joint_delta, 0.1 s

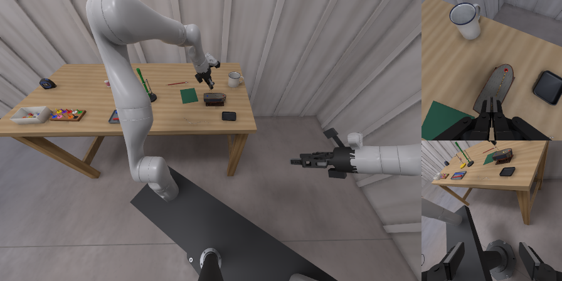R joints 1 9 -1 117 -52 65 79, 377 -97 1043, -1 72 -70, 80 -41 -43, 85. L joints -32 30 -20 84 -2 47 44, 643 457 989, 39 -10 -92, -43 -90 -9, 1. Camera 5 39 1496, 48 31 -82, 55 -84 0

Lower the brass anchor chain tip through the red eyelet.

L486532491485488493522499
